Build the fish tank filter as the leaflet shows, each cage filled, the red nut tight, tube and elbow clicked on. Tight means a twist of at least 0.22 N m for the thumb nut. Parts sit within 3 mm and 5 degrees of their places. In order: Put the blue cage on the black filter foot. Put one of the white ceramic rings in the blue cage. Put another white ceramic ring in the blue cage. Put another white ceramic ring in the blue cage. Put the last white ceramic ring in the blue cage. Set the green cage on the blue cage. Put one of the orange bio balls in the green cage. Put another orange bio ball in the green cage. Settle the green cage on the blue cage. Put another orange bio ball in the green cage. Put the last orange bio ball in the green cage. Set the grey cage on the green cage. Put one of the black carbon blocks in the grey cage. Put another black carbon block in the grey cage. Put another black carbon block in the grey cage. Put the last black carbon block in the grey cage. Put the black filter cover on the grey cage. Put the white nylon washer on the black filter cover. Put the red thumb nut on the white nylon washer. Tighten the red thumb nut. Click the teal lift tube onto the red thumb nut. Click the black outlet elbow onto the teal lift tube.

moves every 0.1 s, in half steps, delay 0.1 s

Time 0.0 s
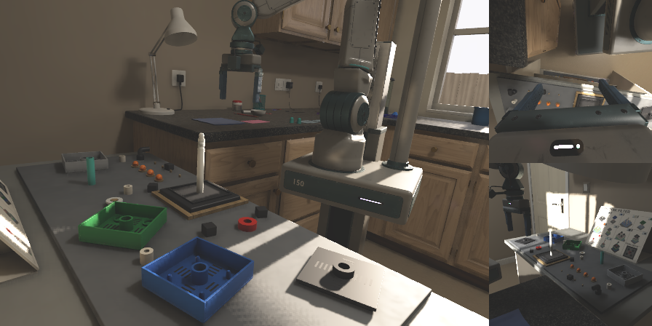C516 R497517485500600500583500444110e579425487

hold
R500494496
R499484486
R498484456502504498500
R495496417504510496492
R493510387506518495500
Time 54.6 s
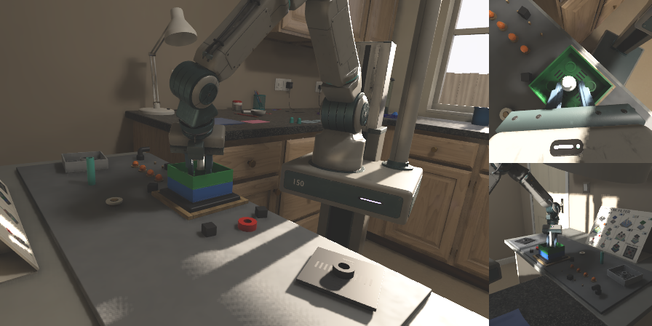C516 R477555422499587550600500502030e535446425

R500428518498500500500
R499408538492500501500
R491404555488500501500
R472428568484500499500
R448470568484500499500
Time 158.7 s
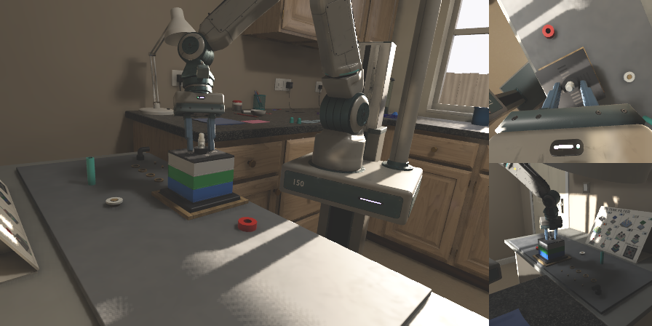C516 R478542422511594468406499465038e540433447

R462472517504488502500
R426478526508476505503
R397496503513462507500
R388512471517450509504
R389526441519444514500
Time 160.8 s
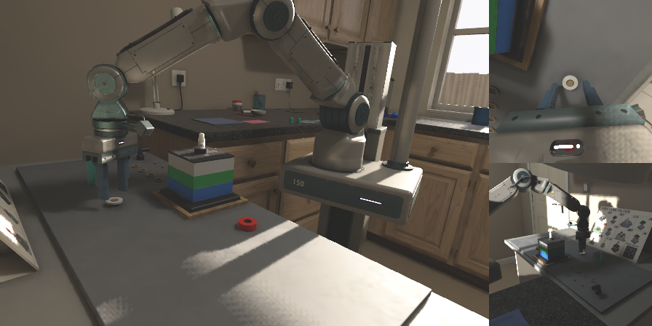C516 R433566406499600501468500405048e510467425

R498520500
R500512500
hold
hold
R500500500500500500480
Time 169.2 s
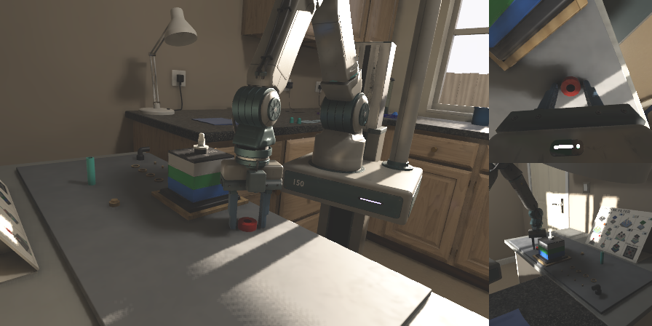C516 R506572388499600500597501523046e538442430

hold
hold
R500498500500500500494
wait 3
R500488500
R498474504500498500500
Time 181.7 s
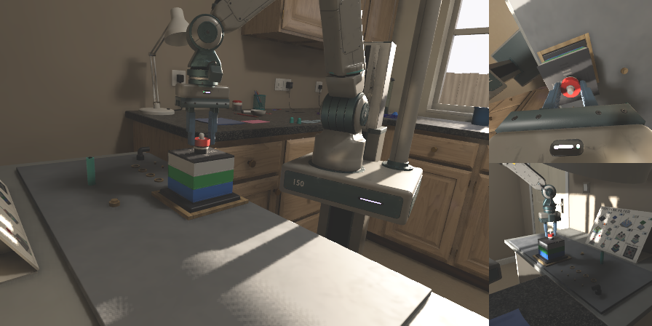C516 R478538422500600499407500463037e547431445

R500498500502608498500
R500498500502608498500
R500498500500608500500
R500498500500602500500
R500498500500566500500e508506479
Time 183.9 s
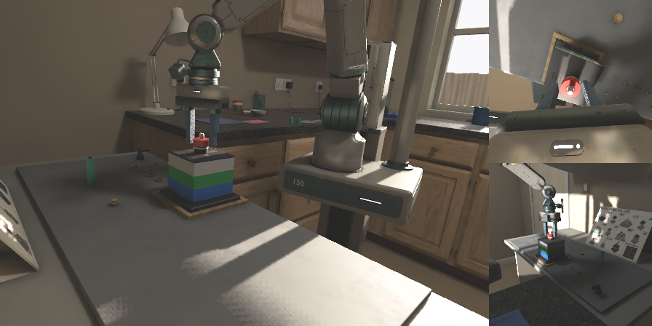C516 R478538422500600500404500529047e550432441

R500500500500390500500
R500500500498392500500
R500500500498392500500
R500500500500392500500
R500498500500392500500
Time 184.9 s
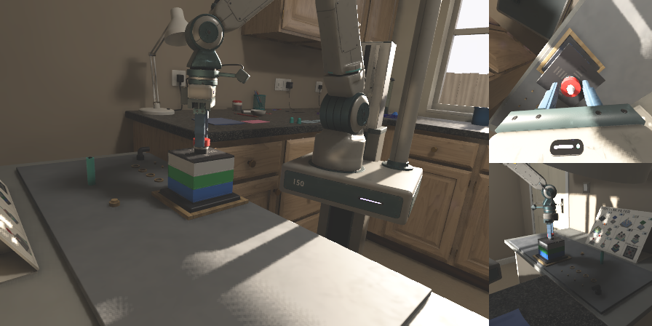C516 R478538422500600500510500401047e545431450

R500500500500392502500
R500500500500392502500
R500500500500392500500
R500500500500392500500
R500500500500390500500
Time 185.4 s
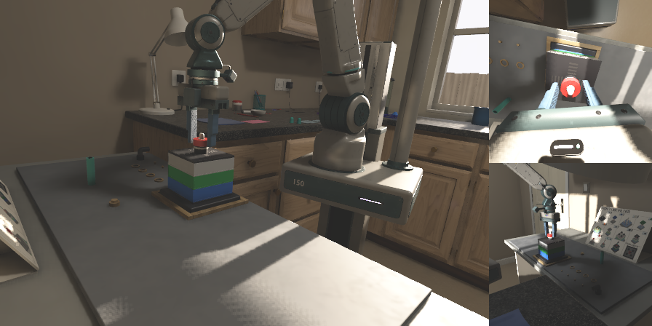C516 R478539422500600500588500453047e544430453

R500498500500390500500
R500498500498392500500
R500500500498392500500
R500500502500398502500
R500500500500434502500
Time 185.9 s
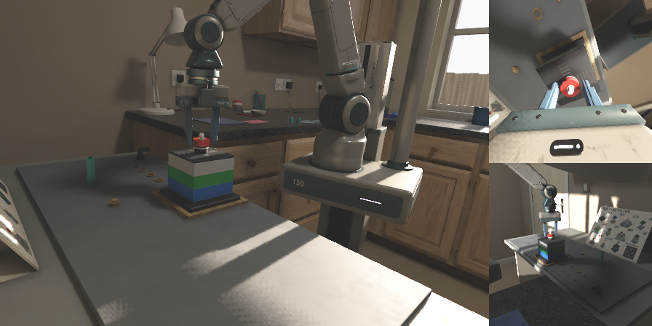C516 R478538422500600500588500547047e542430456

hold
hold
hold
R500500500500500500486
hold
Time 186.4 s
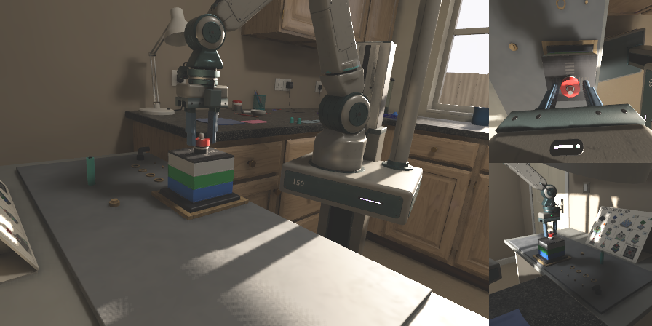C516 R478538422500600500571500571047e542430457

hold
hold
R500500500500500500494
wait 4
R500502500
hold
hold
R500502500500544500500
R500502500500588500500
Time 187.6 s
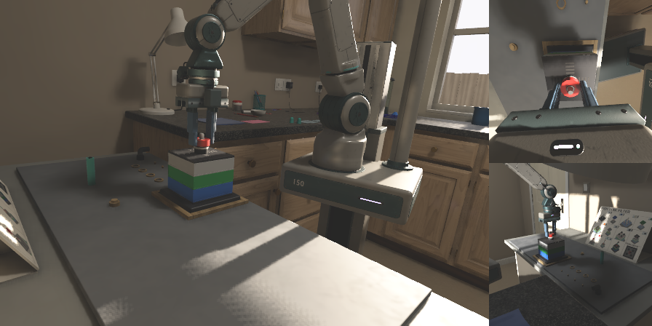C516 R478538422500600500572500569037e542430457

R500502500500608498500
R500502500500610498500
R500502500500610498500
R500502500500610498500
R500502500500610498500
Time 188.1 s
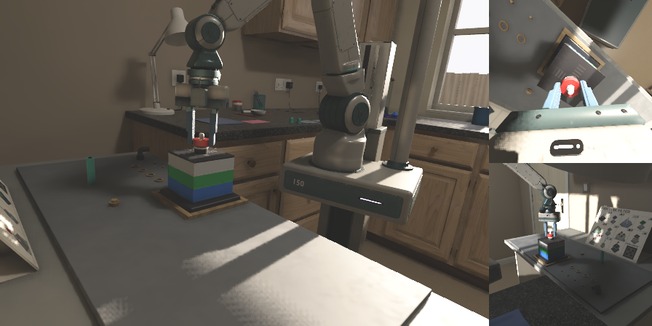C516 R478539422499600500598501480037e543430455

R500502500500608498500
R500502500500608498500
R500502500500610498500
R500502500500610498500
R500502500500608498500
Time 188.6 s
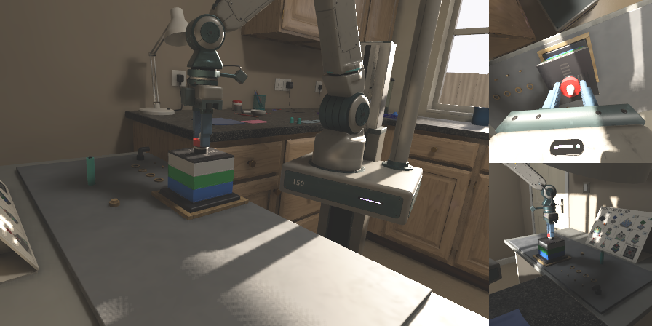C516 R478539422499600500538500407037e545430451

R500502500500608498500
R500502500500608498500
R500502500500610500500
R500502500500610500500
R500502500500608500500
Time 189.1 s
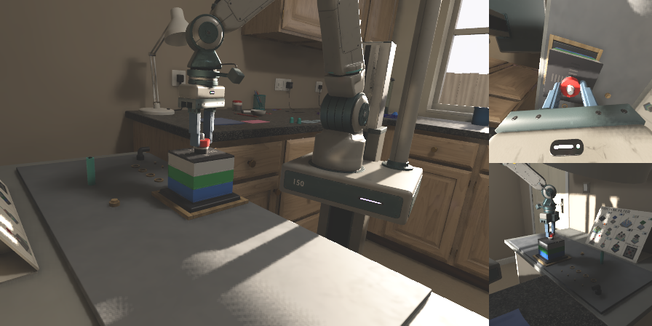C516 R478539422500600500444500417037e546431447

R500500500500608500500
R500500500500610498500
R500500500500610498500
R500500500500608498500
R500500500500608498500
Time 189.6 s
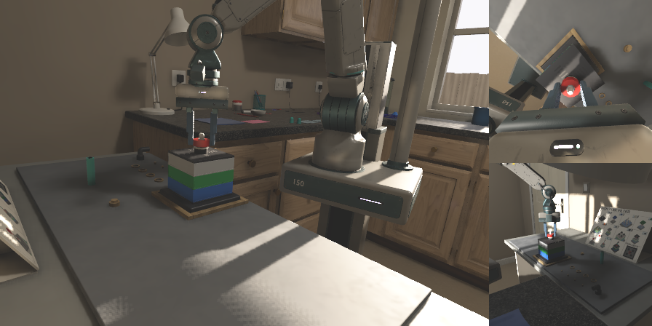C516 R478539422500600500400500501037e548432443

R500500500500608498500
R500500500500602498500
R500500500500566498500
hold
R500500500500504500500
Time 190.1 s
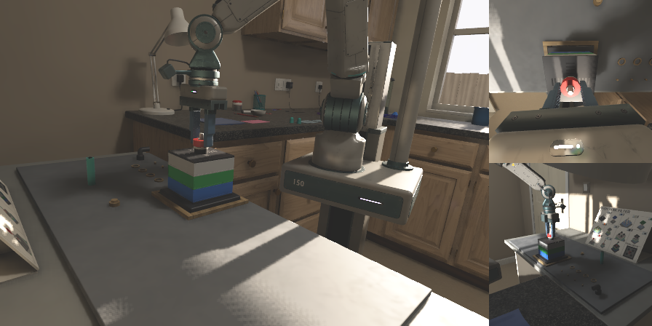C516 R478539422500600500429500571037e551433438

hold
hold
R500502500500500500510
R500504500500492500500
R500502500500456500500
R500500500500416500500
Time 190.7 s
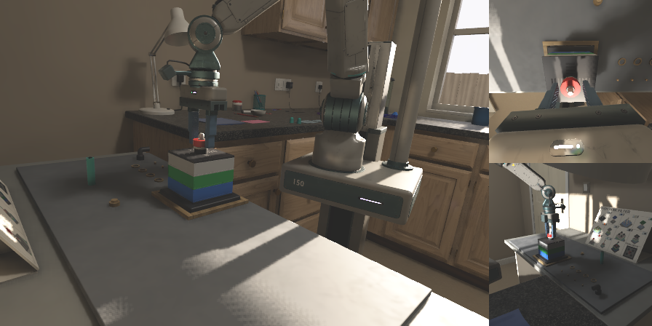C516 R478539422500600500426500567047e551433438

R500500500500396500500
R500500500500392500500
R500500500500392500500
R500498500498392500500
R500500500498392500500
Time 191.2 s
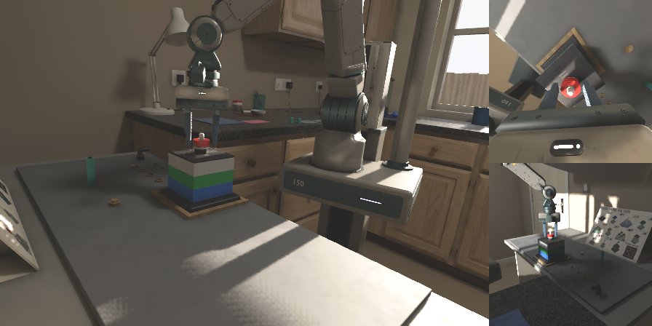C516 R478539422500600500402500480047e548432443

R500500500500390500500
R500500500500390500500
R500498500500392500500
R500500500498392500500
R500500500498392500500
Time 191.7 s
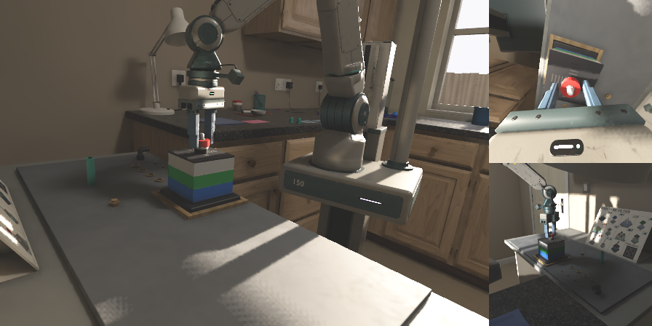C516 R478539422500600500462500408047e546431447

R500500500500392502500
R500500500500392502500
R500500500500392500500
R500500500500390500500
R500500500500390500500
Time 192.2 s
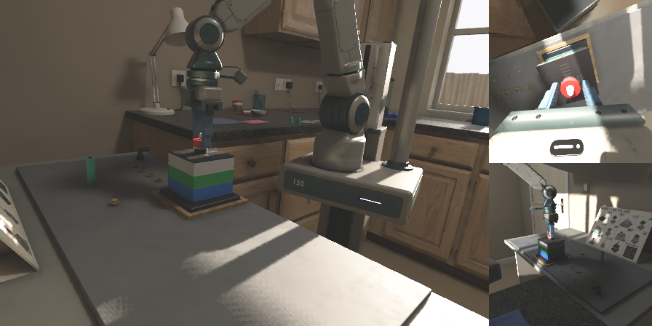C516 R478539422500600500555500417047e544431451

R500500500500392500500
R500500500500392500500
R500500500498392500500
R500498500498392500500
R500498500500392502500
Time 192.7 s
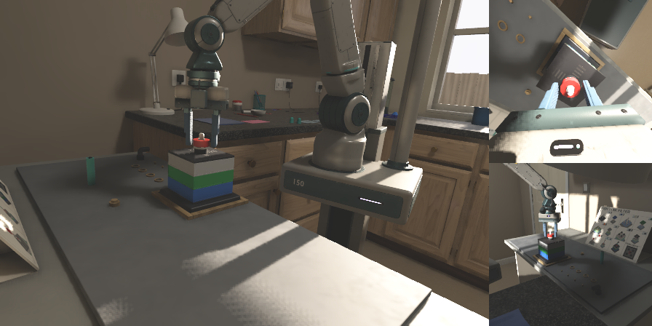C516 R478539422500600500600500500047e542430455

R500500500500390502500
R502500500500398500500
R500500502500436500500
R500500500500474500500
hold
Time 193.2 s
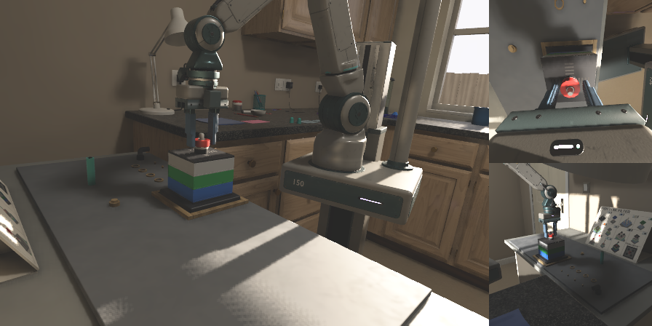C516 R478539422500600500571500570047e541430457

hold
R500500500500502500480
hold
hold
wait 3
R500500500500542500500
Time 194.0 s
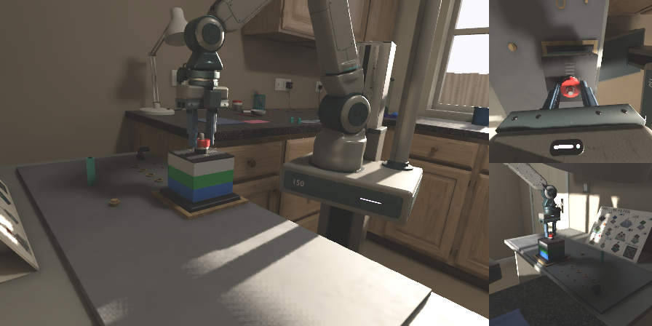C516 R478539422500600500571500571037e541430457

R500500500500586500500
R500500500500606500500
R500500500500606500500
R500500500500606500500
R500500500500606500500
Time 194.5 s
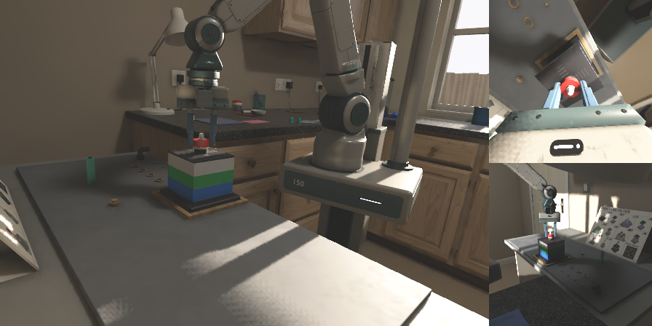C516 R478539422500600500599500511037e542430455

R500500500500606498500
R500500500500608498500
R500500500500608498500
R500500500500606498500
R502500500500606498500
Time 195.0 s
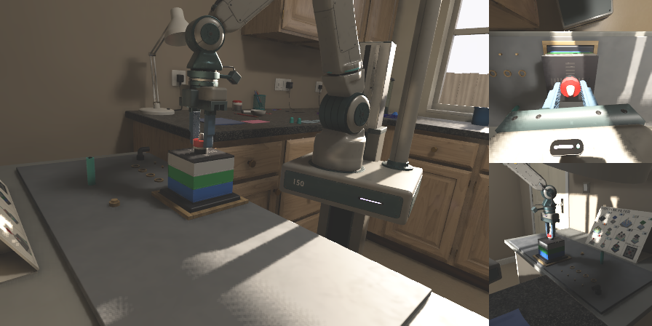C516 R478539422499600500565500424037e544430452

R502500500500606498500
R502500500500606498500
R502500500500606498500
R500500500500608498500
R500498500500608498500
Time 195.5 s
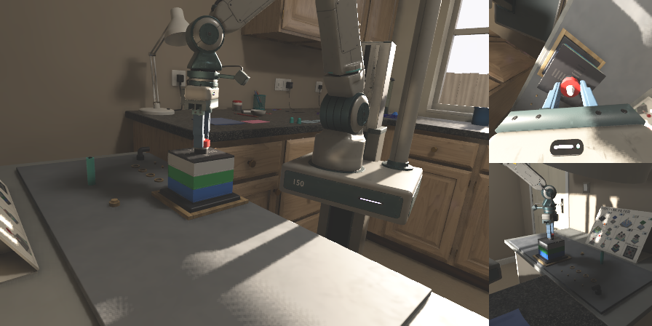C516 R478539422499600500476500403037e546431449

R500498500500606500500
R500498500500606500500
R500498500500606498500
R500498500500606498500
R500498500500606498500
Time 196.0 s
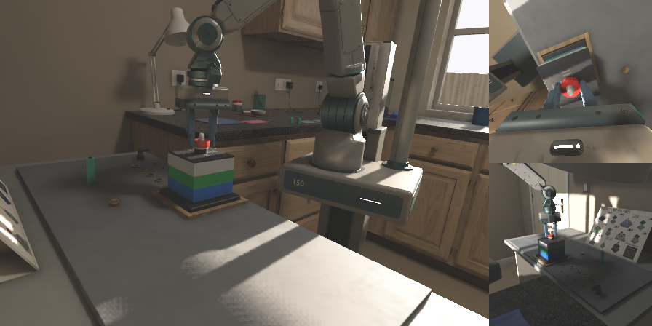C516 R478539422500600500407499464037e547431445

R500498500500602498500
R500498500500582498500
R500498500500558498500
R500498500500544498500
R500498500500542498500
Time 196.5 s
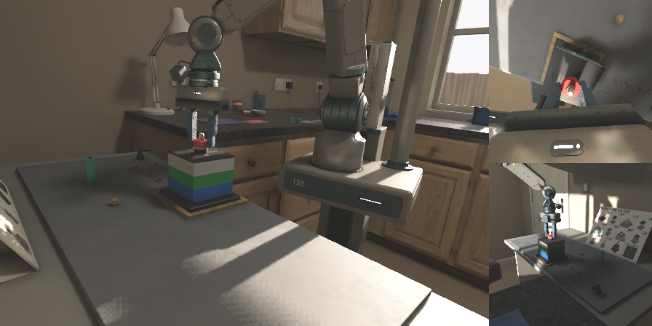C516 R478539422499600500409500540037e549432440

R500498500500544500500
R500498500500542500500
R500500500500526500500
hold
hold
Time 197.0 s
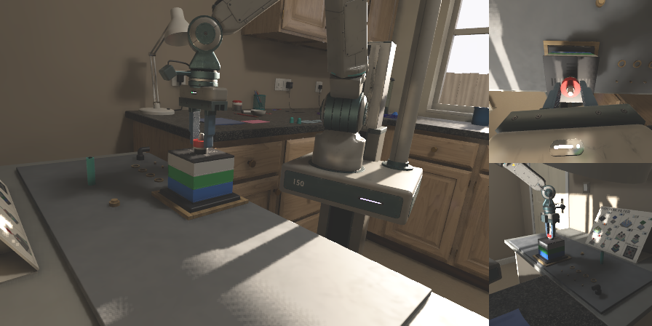C516 R478539422500600500427500568036e550433438

R500500500500516500500
R500500500500530500500
R500500500500524500500
hold
R502500502500500498490
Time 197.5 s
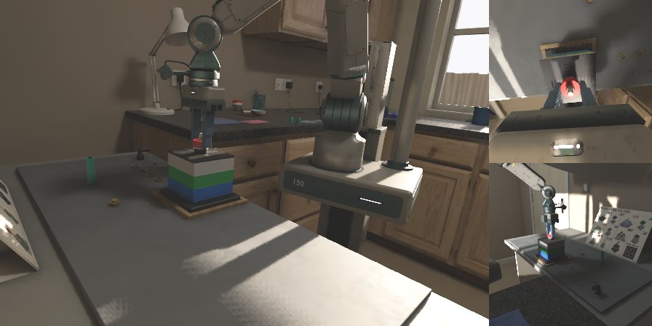C516 R478539422499600500437500578035e551433437

hold
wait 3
R502500500500500500512
hold
hold
hold
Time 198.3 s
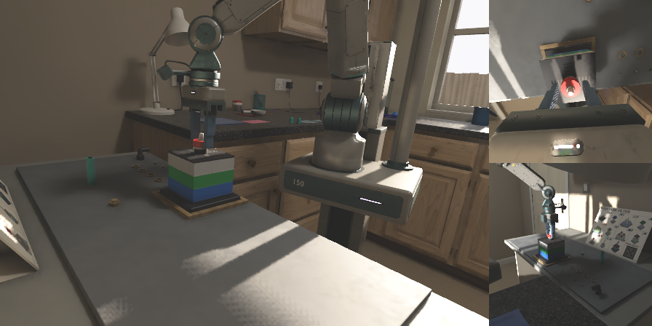C516 R478539422499600500438500578046e551433437

R500500500500474498500
R500500500500430500500
R498498502500396500500
R500498502500386500500
R500500500500384500500
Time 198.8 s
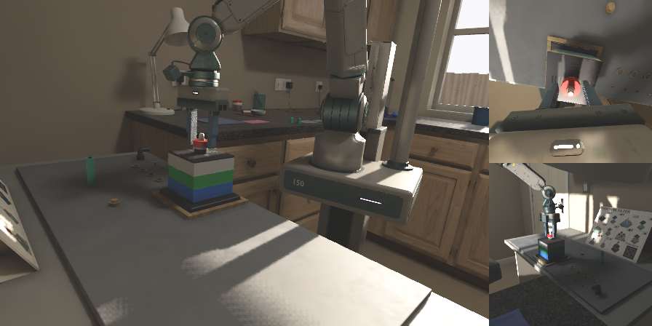C516 R478539422500600500411500545046e550432440

R500500500498384500500
R500500500498384500500
R500500500500384500500
R500500500500384500500
R500498500498384500500
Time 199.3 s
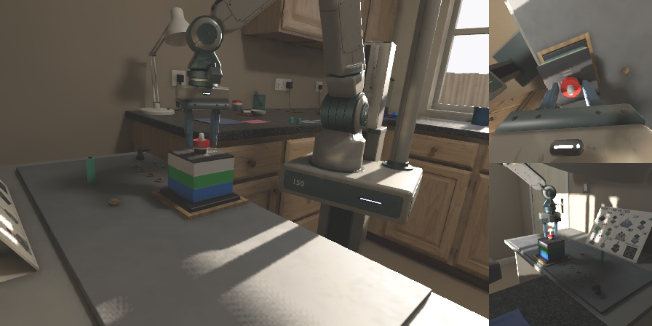C516 R478539422500600500416500446046e547431445

R500498500498410500500
R500500500500454500500
hold
R500500500500498500500
hold
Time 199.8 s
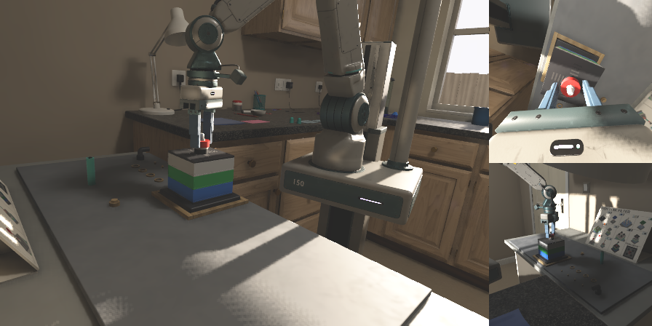C516 R478539422500600500464500407046e546431448

R500500500500500500480
hold
hold
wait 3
R500500500500510500500
R500500500500520500500
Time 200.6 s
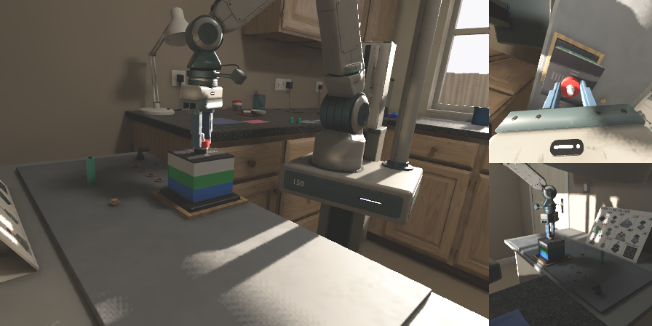C516 R478539422500600500464500407036e546431448

R500500500500524500500
R500500500500496500500
hold
hold
hold
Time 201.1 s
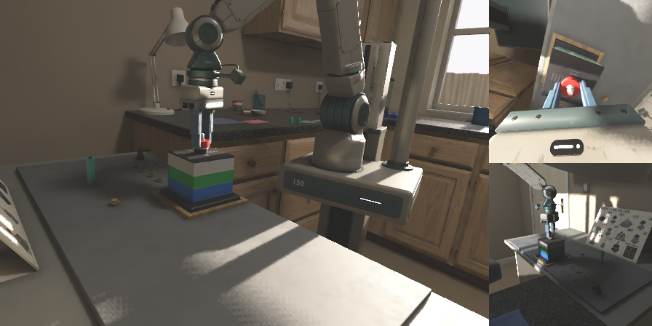C516 R478539422500600500461500408036e546431448

hold
R500500500500512500500
R500500500500526500500
R500500500500536500500
R500500500500538500500
R500500500500526500500
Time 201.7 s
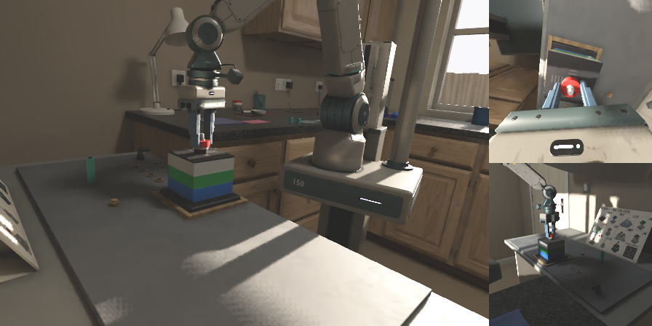C516 R478539422500600500447500415037e546431448

hold
hold
R500500500500504500510
R500500500500504500508
hold
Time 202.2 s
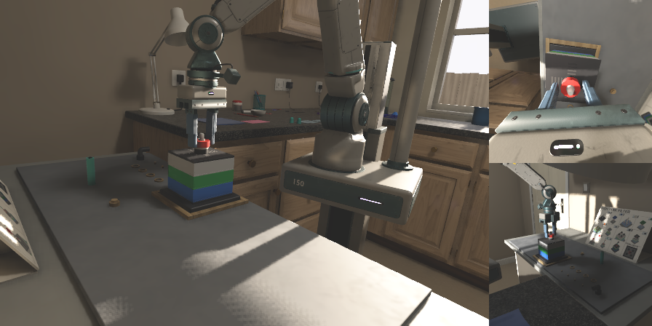C516 R478539422500600500440500420046e546431447

hold
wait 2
R500488500
R496478504
R474470520500498500500
R445474538
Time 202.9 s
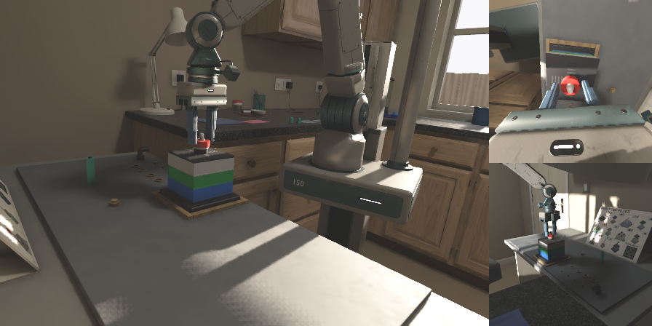C516 R477537422500600500439500420045e547431448

R410486545500496500500
R386504541500492500495
R373518530500490500500
R368526519500492500495
R369528511500492502500
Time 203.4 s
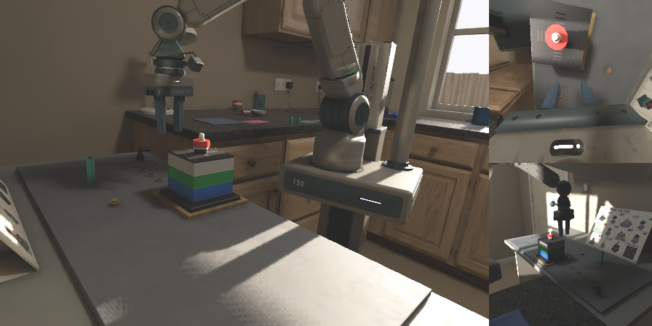C516 R454535432500600500444500417040e532437445

R369530509500490502497
R371532507500490502500
R373534507500492502500
R381536504500494502500
R399538504500494502500
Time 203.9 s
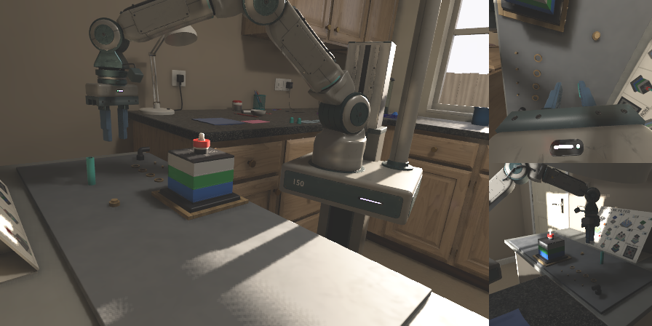C516 R421542435500600501450501413033e505460443

R440536501
R478530500
R498516498
hold
hold
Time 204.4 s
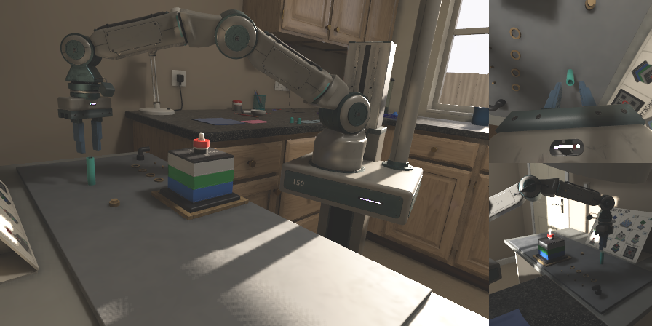C516 R407551436500600501453501412033e493476445

hold
hold
hold
R500506500
R500514500
R500528500
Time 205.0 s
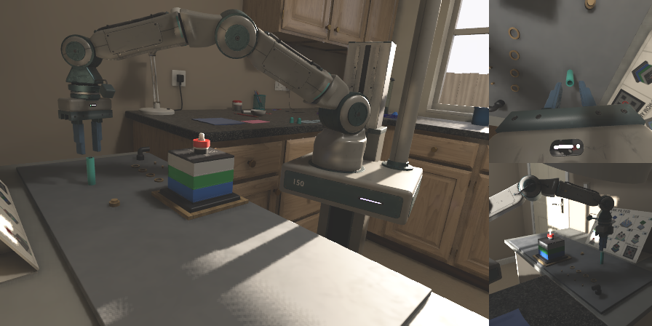C516 R407551436499600501453500412033e493476445

R500536500
R500538500
R500534500
R500526500
R500516500
